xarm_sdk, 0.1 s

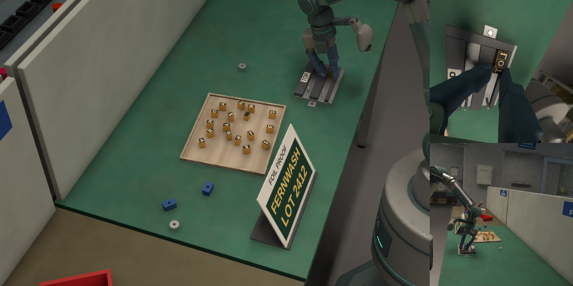R 263 -428 36, -27 11 -96, -90 33 29, 18. Base. Camera 547 1064 1225, 3 -71 -70, -100 -2 -3
arm.set_servo_cartesian([262.6, -427.7, 35.7, 162.9, 0.6, -110.3])
arm.set_gripper_position(166)
base.move(0.0, 0.0, 0.0)

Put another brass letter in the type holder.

arm.set_servo_cartesian([262.3, -428.3, 35.4, 163.3, 0.7, -110.3])
arm.set_gripper_position(261)
base.move(0.0, -0.1, 0.0)
